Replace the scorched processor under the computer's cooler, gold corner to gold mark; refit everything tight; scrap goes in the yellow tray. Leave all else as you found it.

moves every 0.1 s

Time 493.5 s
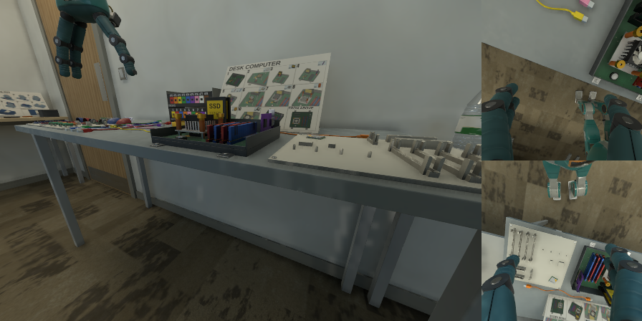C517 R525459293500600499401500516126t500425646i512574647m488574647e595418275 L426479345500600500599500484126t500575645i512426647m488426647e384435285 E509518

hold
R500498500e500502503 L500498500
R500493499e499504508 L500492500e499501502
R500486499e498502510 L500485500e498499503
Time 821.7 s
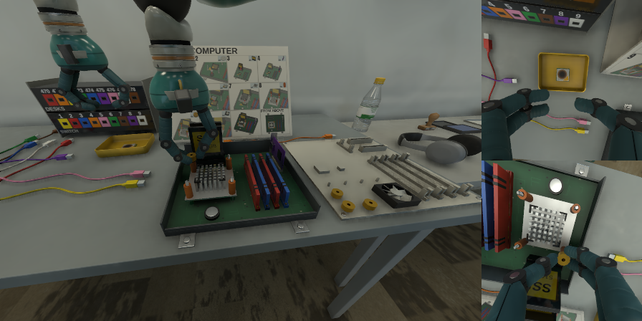C533 R476542318500600500405500470009t500487645i512511646m488514647e547470299 L417527352498600509598500520033t500526630i512476631m488475631e404467273 E492533

R499499500500561501500t500516492m500486494
R499499500500561500500i500488495
R500499500500557500500t500512494i500491496m500490496e499499501
R500499500500536500500t500504499i500497499m500496499
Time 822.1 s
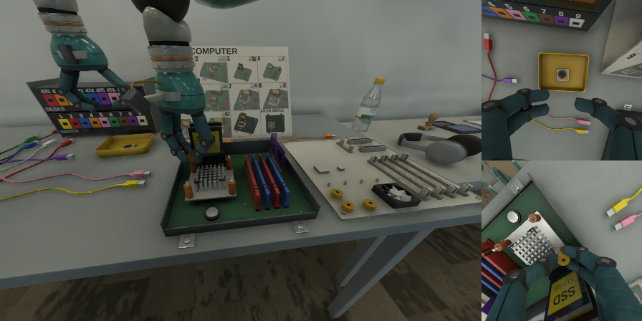C533 R476542318500600500411500545009t500487645i512511646m488514646e547470299 L417527352498600509598500520033t500526630i512476631m488475631e404468273 E492533

R500499501500509500500t500499500i500501500m500501500
R501499501500477500500t500498500i500502500m500502500
R501500501500453500500t500498500i500503500m500503500
R501500501500442500500t500497500i500503500m500504500e501498500
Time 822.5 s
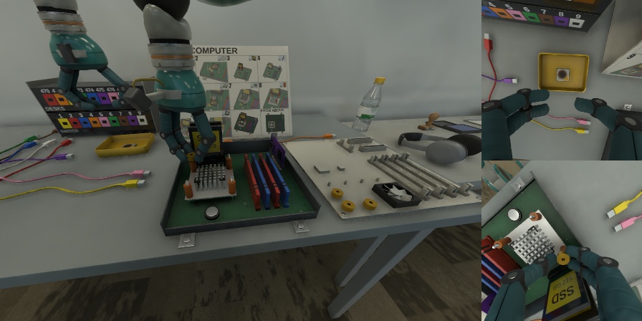C533 R476542318500600500405500532015t500484645i512514647m488516646e547470299 L417527352498600509598500520033t500526630i512476631m488475631e403467273 E492533

R500500501500440500500m500502500
R500500501500439500500
R500501501500443499500t500505500i500495500m500496500
R499500501500465499500i500494500m500495500
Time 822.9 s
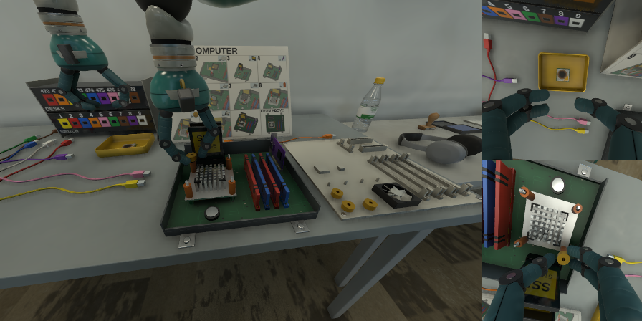C533 R476542318500600500414500448017t500482646i512515647m488518647e547470299 L417527352498600508598500520033t500526630i512476631m488475631e404467273 E492533

R499500500500487500500t500506500i500494500m500495500
Rt500501500i500499499m500495500
R501500500500504500500m500495500
R501500499500525500500t500505498i500495498m500498499e500496500
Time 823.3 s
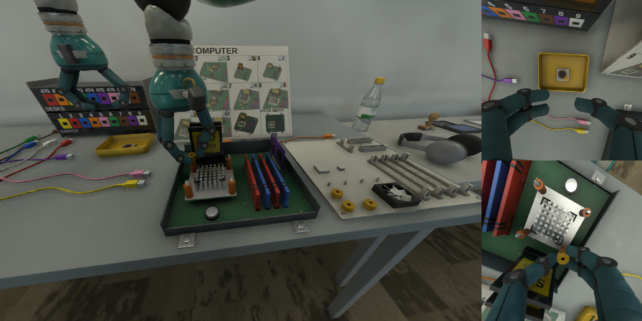C533 R476542318500600500420500440012t500485646i512513647m488513647e547470299 L417527352498600509598500520033t500526630i512476631m488475631e403467273 E492533

R501500499500547500500t500511496i500490497m500494497
R500500499500559500500t500515494i500488496m500491496
R500500499500560501500m500490496e500500500
R500500499500560501500t500515493i500488495m500489495
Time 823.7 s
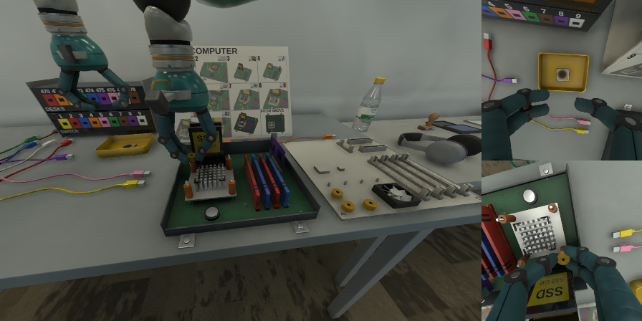C533 R476542318500600500401500514008t500487646i512511647m488513646e547470299 L417528352498600508598500520033t500526630i512476631m488475631e404467273 E492533

R499500499500557500500t500512495i500490497m500491497
R499500499500536500500t500504499i500497499m500497499
R500500500500509500500t500499500i500501500m500501500
R500500501500477500500t500498500i500502500m500502500e500497501
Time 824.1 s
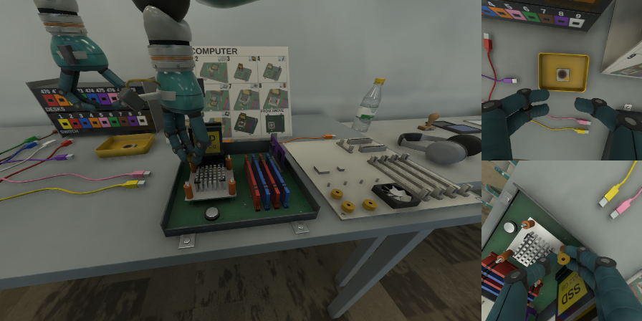C533 R476542318500600500421500562010t500486646i512512647m488514647e547470299 L417528352498600509598500520033t500526630i512476631m488475631e404468273 E492533

R501500501500453500500t500497500i500503500m500503500
R501500501500442500500t500496500i500504500m500505500
R500500501500439499500t500495499i500505499m500506500e499499500
R499500501500439499500t500497499m500503500
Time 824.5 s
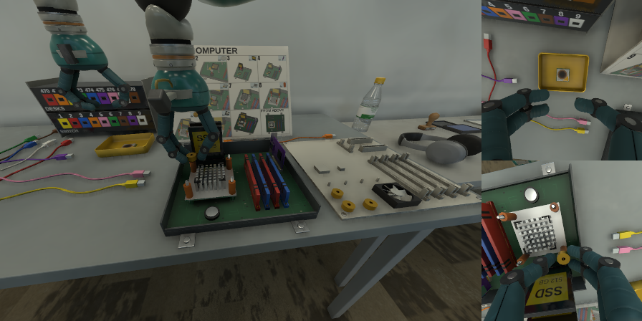C533 R476542318500600500401500489019t500481646i512517647m488518647e547469299 L417527352498600509598500520033t500526630i512476631m488475631e403467273 E492533

R499500501500444500500t500506500i500494500m500495500
R500500501500464500500t500505500i500495500m500495500
Rt500505500i500494500m500495500
Rt500501500i500498500m500495500
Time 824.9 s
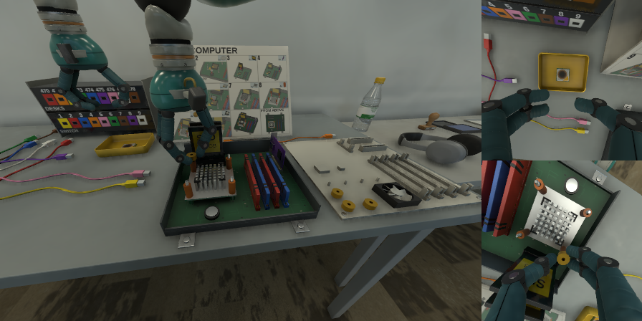C533 R476542318500600500421500439014t500484646i512515647m488515647e547470299 L417527352498600509598500520033t500526630i512476631m488475631e403467273 E492533

R500500500500504500500t500501499i500498499m500499499
R500500500500525500500t500508497i500493497m500495498e500497500
R500500499500547500500t500514494i500489495m500491496
R500499499500558500500t500516493i500488495m500489495
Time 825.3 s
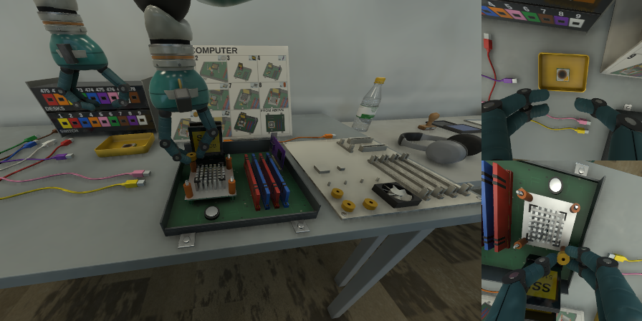C533 R476542318500600500408500460011t500485645i512513647m488514647e547469299 L417527352498600509598500520033t500526630i512476631m488475631e403467273 E492533

R500499499500560501500m500488496e501499500
R499499499501561501500t500515493i500488495
R499499499501557500500t500512495i500491497m500491497
R500499499500536500500t500504499i500497499m500497499
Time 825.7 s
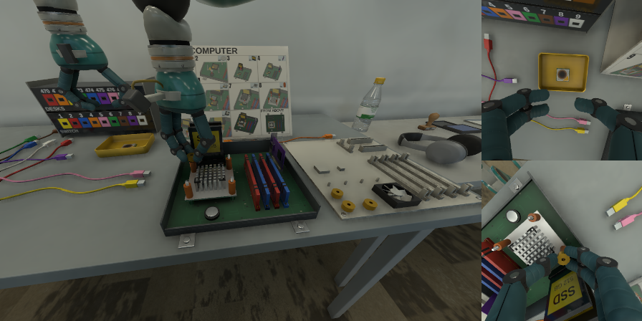C533 R476542318500600500416500554009t500487645i512512646m488513646e547470299 L417527352498600509598500520033t500526630i512476631m488475631e403467273 E492533

R500499500500509500500t500499500i500501500m500501500
R500500501500477500500t500498500i500502500m500502500e500497500
R501500501500453500500t500497499i500503499m500503499
R501500501500442500500m500503499
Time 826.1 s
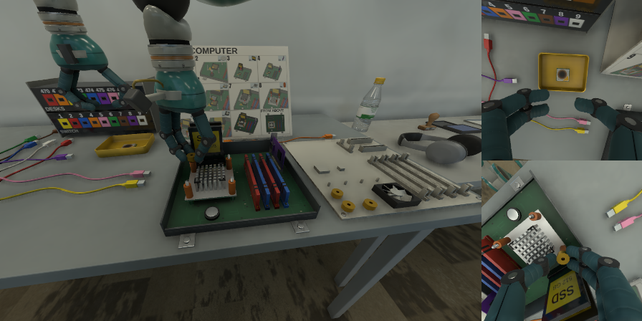C533 R476542318500600500405500533015t500483645i512515647m488515646e547469299 L417527352498600509598500520033t500526630i512476631m488475631e404467273 E492533

R500500501499439499500i500502500
R500500501500439499500t500499500i500502500m500501500e498498500
R499500500500444499500t500502501i500497501m500498501
R500500501500464500500t500503501m500497501
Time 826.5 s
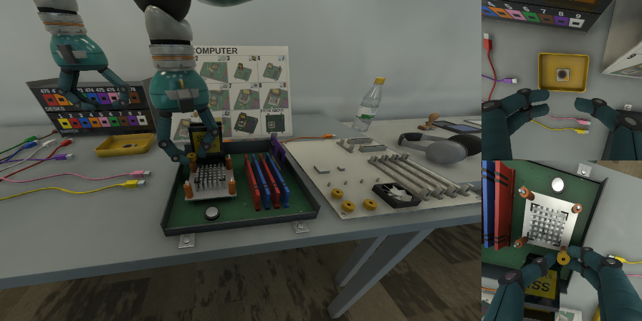C533 R476542318500600500414500449017t500483645i512516646m488517646e547469299 L417527352498600509598500520033t500526630i512476631m488475631e404467273 E492533

R500500500500486500500t500504500i500496500m500496500
Rt500499500i500494500m500495500
Rt500499500m500498500
Rt500504499i500498499m500498499
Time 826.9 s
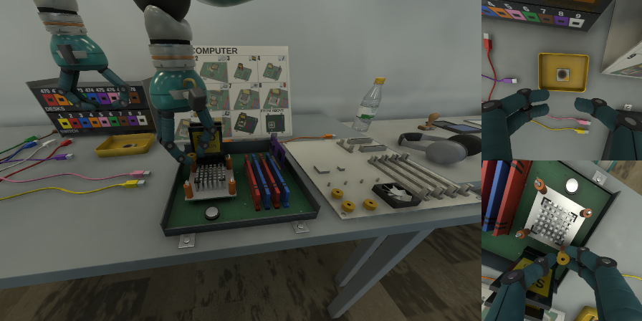C533 R476542318500600500421500438012t500484646i512512647m488514647e547469299 L417527352498600509598500520033t500526630i512476631m488475631e404467273 E492533

Rt500511496i500494496m500494497
Rt500513495i500491496m500491497
Ri500491496m500491496
Rt500511495i500490496m500491496
Rt500512495m500490496
R500500500500514500500
R500500499500537500500
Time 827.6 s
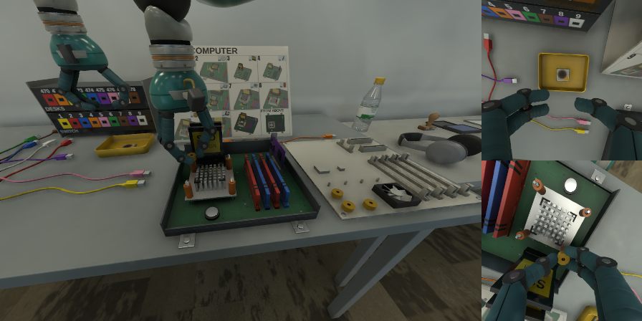C533 R476542318500600500417500445008t500487645i512511646m488513646e547470299 L417527352498600509598500520033t500526630i512476631m488475631e404467273 E492533

R500500499500554501500t500513495i500490496e500498500
R500500499500559501500t500513494m500490496
R500500499500561501500t500514494i500489496m500489496
R500500499500561500500e500500501
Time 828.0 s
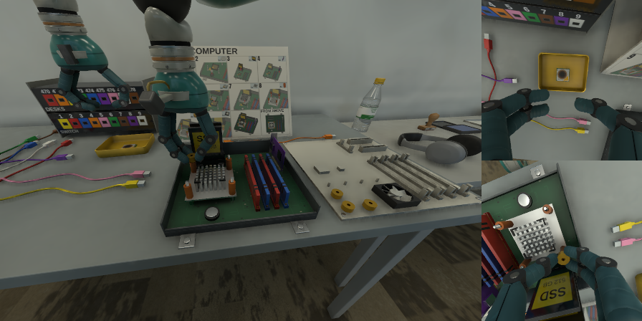C533 R476542318500600500401500514008t500487645i512511646m488513646e547470299 L417527352498600509598500520033t500526630i512476631m488475631e404467273 E492533

R500500499500548500500t500507497i500494498m500494498
R500500500500524500500t500499500i500500499m500499500
R500499500500493500500t500498500i500501500m500501500
R501500501500464500500t500497500i500503500m500503500
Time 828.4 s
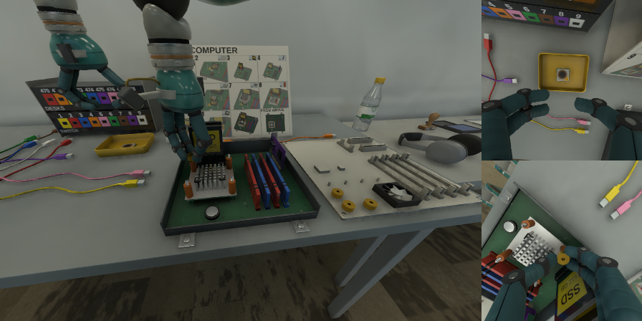C533 R476542318500600500418500558011t500485645i512513646m488514647e547469299 L417527352498600509598500520033t500526630i512476631m488475631e403467273 E492533

R501500501500446500500t500497500i500503500m500504500e500498499
R500500501500440499500
R499500501500439499500i500501500
R500502500499439499500i500500499
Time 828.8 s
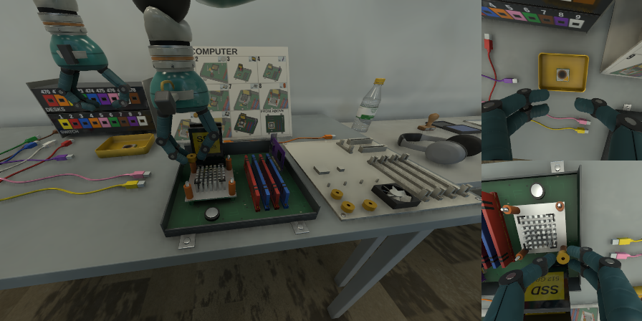C533 R476542318500600500403500477018t500482645i512516647m488517647e547470299 L417528352498600509598500520033t500526630i512476631m488475631e404468273 E492533

R500500501500453500500t500504500i500495500m500495500e500498501
R500499501500477500500
Rt500504500m500495500
Rt500502499i500498499m500498499
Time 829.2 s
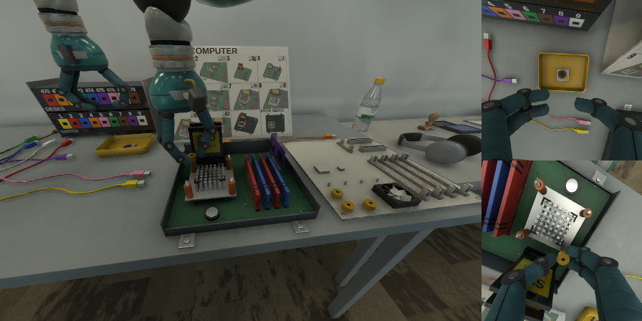C533 R476542318500600500421500439013t500484646i512514647m488515647e547469299 L417527352498600509598500520033t500526630i512476631m488475631e404467273 E492533

R500500500500513500500t500509496i500493497m500493497
R500500500500537501500t500515493i500489495m500489495
R500500499500554501500t500516493i500488495m500487495
R500499499500560500500t500516493i500488495m500487495e500498500
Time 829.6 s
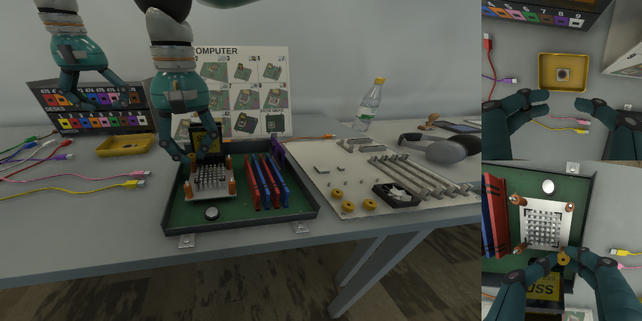C533 R476542318500600500402499481010t500486645i512512646m488514646e547470299 L417527352498600509598500520033t500526630i512476631m488475631e404467273 E492533

R500499499500560500500
R499499499501560500500t500513494i500490496m500488495
R500499499500547500500t500507497i500495498m500494498
R500499500500524501500t500501500i500501500m500500501
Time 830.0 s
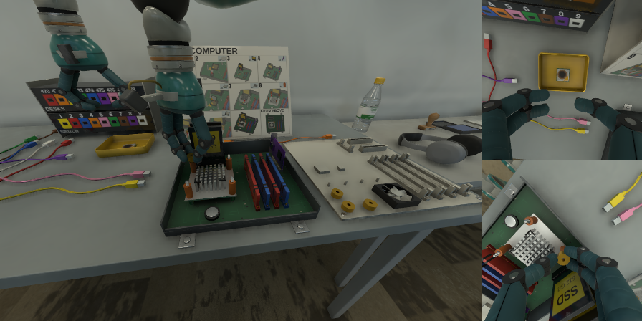C533 R476542318500600500419500558010t500486645i512512646m488514646e547470299 L417527352498600509598500520033t500526630i512476631m488475631e404467273 E492533

R500500501500494500500t500499500i500502500m500501500e500497501
R501500501500463500500t500498500i500502500m500502500
R501500501500445499500t500497499i500502499m500503499
R500499501500440499500i500502500
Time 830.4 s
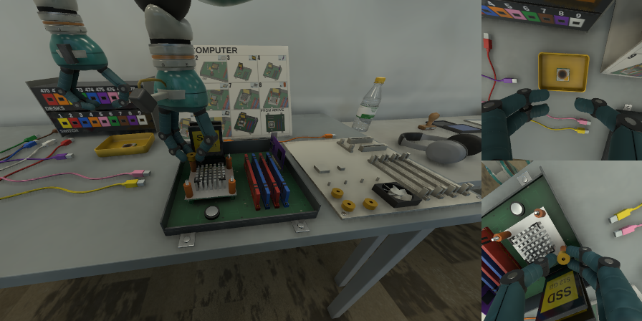C533 R476541318500600500402500521015t500483645i512515646m488516647e547469299 L417527352498600509598500520033t500526630i512476631m488475631e403467273 E492533

R499500501500440500500t500499500e499498499
R500501501500439500500
R500500501500452499500t500503501i500496500m500496500
R500501500500476499500
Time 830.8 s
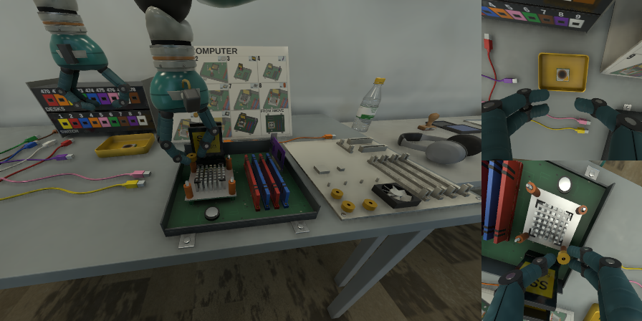C533 R476542319500600500414500448018t500482645i512516646m488518646e547470299 L417527352498600509598500520033t500526630i512476631m488475631e404467273 E492533

R499500500500494500500t500504500i500496500
Rt500501500i500498500m500496500
R500500500500514500500t500499500i500501500m500495500
R501500500500538500500t500504499i500497499m500498499e501498500
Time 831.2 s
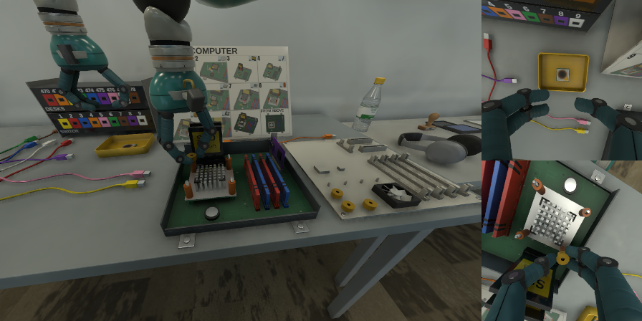C533 R476542318500600500417500445013t500484646i512513647m488513647e547470299 L417527352498600509598500520033t500526630i512476631m488475631e404467273 E492533

R501500499500554501500t500511496i500493497m500495497
R501500499500560501500t500514494i500490496m500492496
R500500499500561501500e500499500
R499499499500560500500t500513494i500489496m500490496
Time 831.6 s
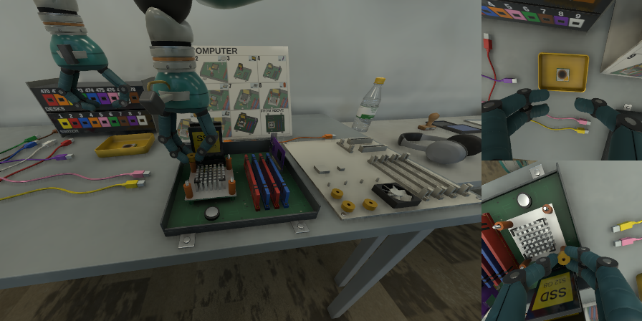C533 R476542318500600500403500525009t500487645i512512646m488513646e547470299 L417527352498600509598500520033t500526630i512476631m488475631e404467273 E492533

R499499499500547500500t500506497i500494498m500495498
R499499500500524500500t500499500i500501500m500501500
R500499500500494500500t500498500i500502500m500502500
R501499500500464500500t500498500i500503500m500503500
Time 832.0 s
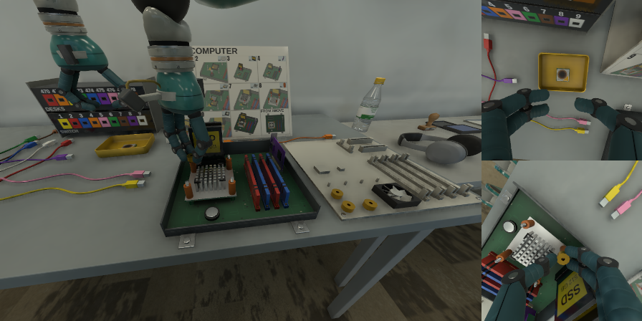C533 R476542318500600500419500558012t500485645i512513646m488514646e547470299 L417527352498600509598500520033t500526630i512476631m488475631e404467273 E492533

R501500501500445500500t500497500i500504500m500504500e501498501
R500501501500439499500t500498500m500503500
R500500501500439499500
R499499501500439500500t500499500i500501500e499499500
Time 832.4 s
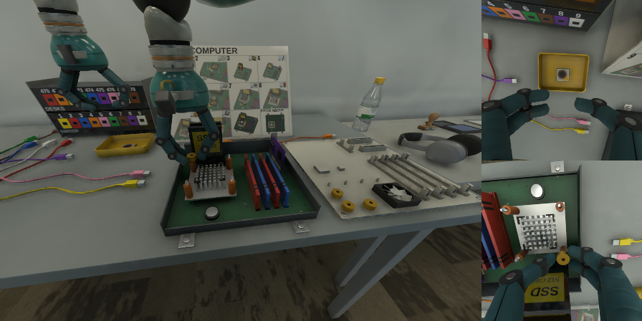C533 R476542318500600500403500478018t500482645i512517646m488518646e547470299 L417527352498600508598500520033t500526630i512476631m488475631e404467273 E492533

R500500501500453500500t500504500i500496500m500496500
R500500501500477500500
R500501500500494500500t500504500i500495500
Rt500499500i500501500m500499500
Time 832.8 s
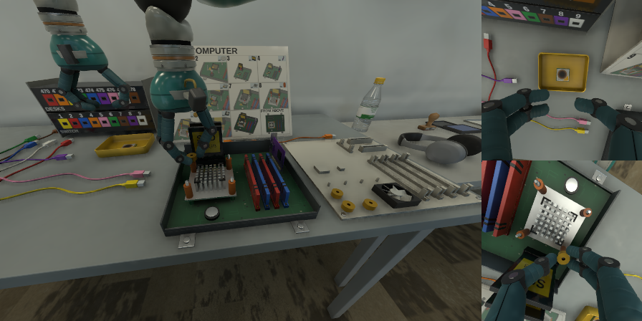C533 R476542318500600500421500439013t500485646i512515647m488515646e547469299 L417527352498600509598500520033t500526630i512476631m488475631e404467273 E492533

R500500500500513500500t500506498i500496499m500496499
R500500499500537500500t500513494i500491496m500492497
R500500499500554500500t500517492i500487495m500488495e500499500
R500500499500560500500
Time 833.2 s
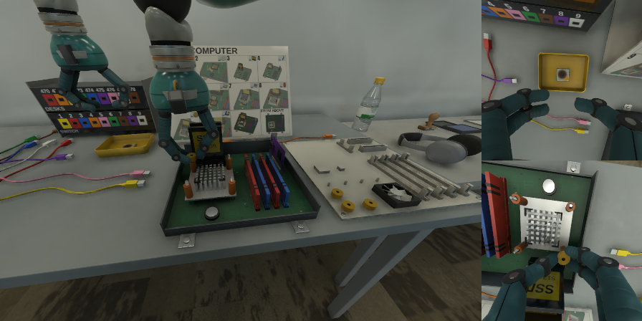C533 R476542318500600500405500470009t500487645i512513646m488514646e547470299 L417527352498600508598500520033t500526630i512476631m488475631e404467273 E492533

R499499499500561501500m500489496
R499499499500561501500e500498500
R499499499500547500500t500508497i500495498m500495498
R500499500500523500500t500501500i500501500m500501500
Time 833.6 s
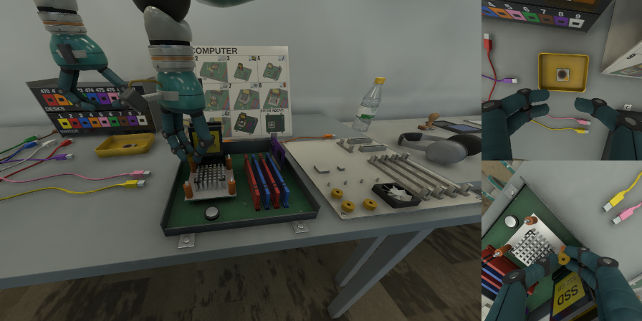C533 R476542318500600500419500559009t500487644i512512646m488513646e547469299 L417527352498600509598500520033t500526630i512476631m488475631e403467273 E492533

R500500500500493500500t500499500i500502500m500502500
R500500501500464500500t500498500i500503500m500503500
R500500501500446500500
R500500501500440500500e500498500
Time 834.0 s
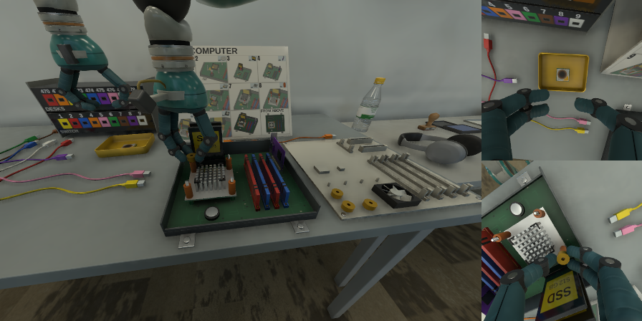C533 R476542318500600500402500522015t500484645i512515646m488516646e547470299 L417527352498600509598500520033t500526630i512476631m488475631e404467273 E492533

R500500501500440499500t500500499m500500499
R500500501500440499500m500499500
R500501501500453500500t500501501i500496501m500498501
R500500501500476500500t500498501
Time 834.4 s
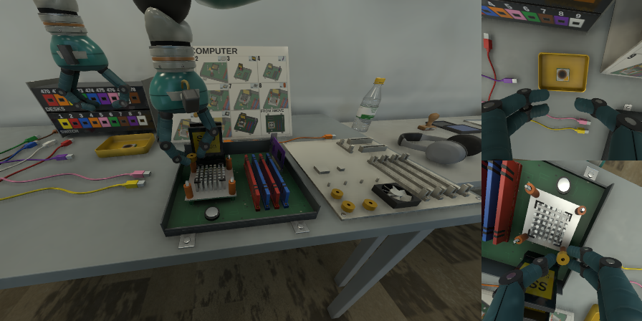C533 R476542318500600500417500444015t500484645i512515646m488516646e547470299 L417528352498600508598500520033t500526630i512476631m488475631e404468273 E492533

Ri500496500m500497501
Ri500500499m500496500
Rm500495500
Rt500501500i500498500m500499500
Rt500508498i500493499m500495498
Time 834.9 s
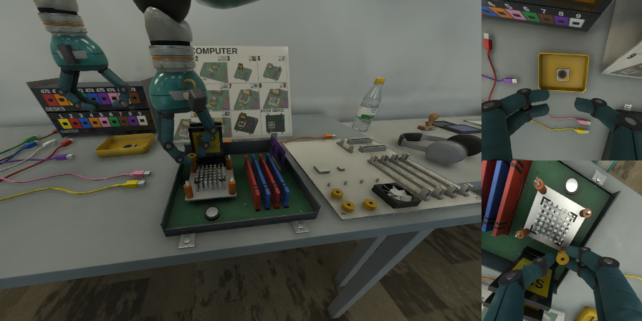C533 R476542318500600500421500438015t500482646i512513646m488513647e547470299 L417527352498600509598500520033t500526630i512476631m488475631e404467273 E492533

Rt500514494i500489496m500490495
Rt500516493i500487494m500487494
Rt500512495i500489496m500489496
Rt500512495i500489496m500489496
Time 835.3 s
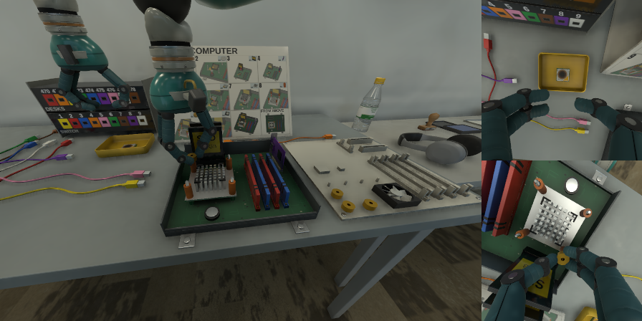C533 R476542318500600500421500438008t500486644i512511646m488512646e547470299 L417527352498600509598500520033t500526630i512476631m488475631e404467273 E492533

R500499500500512500500
R501500500500535500500t500513494m500488495e500497501
R501500499500553500500i500488495
R501500499500560500500t500514494m500487495
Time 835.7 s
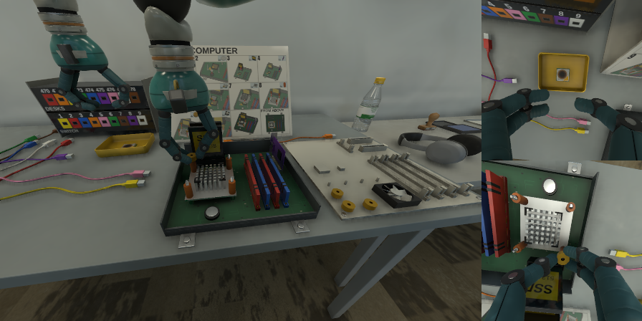C533 R476542318500600500405500468008t500486644i512510646m488512646e547469299 L417527352498600508598500520033t500526630i512476631m488475631e403467273 E492533

R500500499500560501500e501499500
R500500499501560500500i500487495
R500500499500550500500t500508497i500493497m500493497
R500500499500527500500t500501500i500499500m500499500
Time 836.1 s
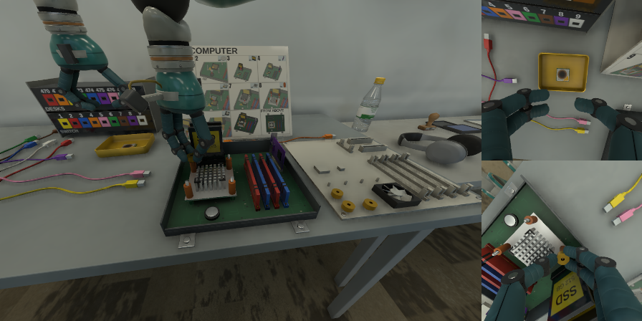C533 R476542318500600500419500558008t500486644i512510646m488512646e547470299 L417527352498600509598500520033t500526630i512476631m488475631e404467273 E492533

R501500500500497500500t500499500i500501500m500501500
R501500500500466500500t500498500i500502500m500502500
R501500501500446500500t500497499i500503499m500503499e500498500
R500500501500440499500
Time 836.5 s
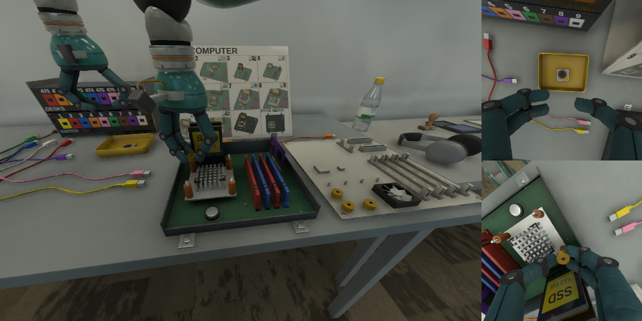C533 R476542318500600500403500524014t500483645i512515647m488514646e547470299 L417527352498600508598500520033t500526630i512476631m488475631e404467273 E492533

R500500500500440499500t500499500m500503500
R500501500500439499500t500501500
R500500501500450500500t500502501i500496500m500497500e499498501
R499499501500474500500t500502501m500496500
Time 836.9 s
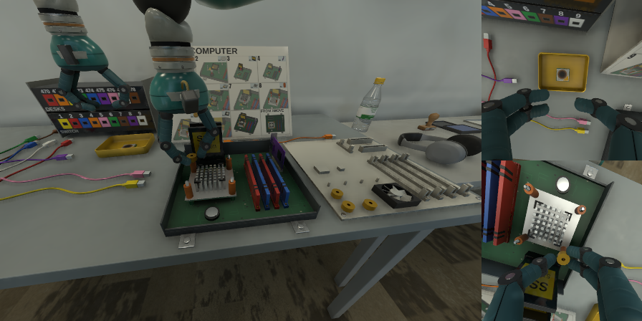C533 R476542318500600500417500444015t500483644i512515646m488516646e547470299 L417527352498600509598500520033t500526630i512476631m488475631e404467273 E492533

R500499500500493500500t500503501
R500500500t500501500i500501500m500502500
R500500500500511500500t500505498i500496498m500496498
R500500500500534500500t500511495i500491496m500491496
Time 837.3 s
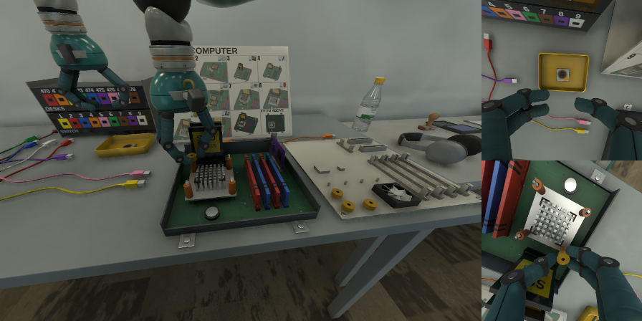C533 R476542318500600500420500440014t500484645i512514647m488515647e547469299 L417527352498600509598500520033t500526630i512476631m488475631e404467273 E492533

R500500499500553501500t500515493i500487495m500486495
R500500499500560501500e501499500
R500499499500561500500t500514494i500489496
R500499499500561500500
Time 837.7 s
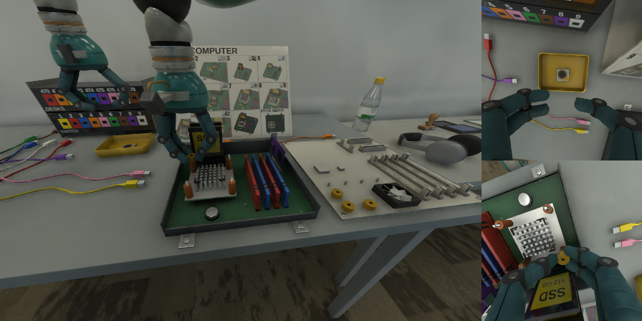C533 R476542318500600500403500523008t500487644i512511646m488512646e547469299 L417527352498600509598500520033t500526630i512476631m488475631e404467273 E492533

R500500499500549501500t500508497i500494498m500494498
R500499499500525501500t500501500i500499500m500499500e500497501
R500499500500496500500t500499500i500501500m500501500
R500500501500466499500t500497500i500502500m500502500
